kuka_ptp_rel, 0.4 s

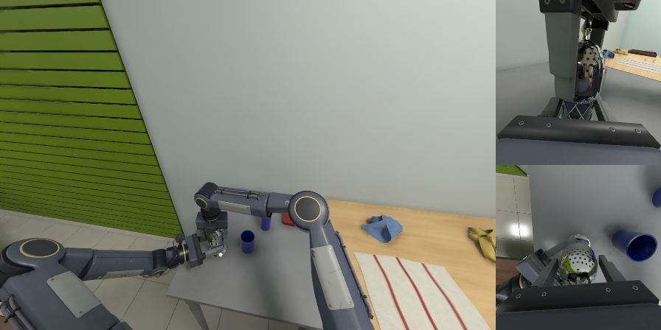R joints -22 71 45 67 -57 81 -113, 449 170 107, 0 0 -100, 11 -99 0, 77. L joints 60 54 31 117 67 42 12, 451 168 58, 52 -84 -18, -85 -53 0, 57. Torso joints 485. Camera 62 9 718, 83 6 -56, 8 -100 0

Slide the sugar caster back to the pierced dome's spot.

R: PTP_REL {A1 1.72, A2 2.08, A3 4.73, A4 -0.36, A5 -4.08, A6 2.59, A7 -42.77}
L: PTP_REL {A1 0.01, A2 0.06, A3 -0.02, A4 -0.03, A5 -0.02, A6 0.00, A7 -0.03}
L: GRIP(51.2)
